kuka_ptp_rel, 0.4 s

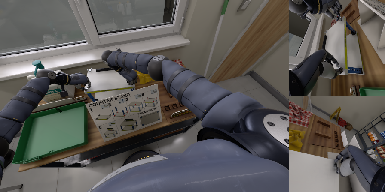R joints 75 -3 -95 34 72 -110 160, 590 -112 212, 1 0 -100, -52 -86 0, 4, tips 1 32 123, 17 58 125, 6 44 73, -9 41 65, -22 39 58. L joints 55 35 -59 70 82 -55 -56, 645 182 215, 21 7 -97, -30 95 0, 3, tips 23 -36 124, 15 -63 127, 6 -44 73, -10 -40 64, -21 -39 58. Torso joints 834. Base. Head -20 57. Camera 113 -26 772, 51 -19 -84, -34 -94 0

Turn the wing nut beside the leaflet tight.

R: PTP_REL {A1 -0.07, A2 0.13, A3 -0.09, A4 -0.09, A5 0.02, A6 0.18, A7 -0.19}
R: GRIP(2.4)
L: PTP_REL {A1 1.79, A2 -3.12, A3 1.41, A4 -7.87, A5 7.94, A6 -7.73, A7 -19.54}
L: GRIP(0.4)
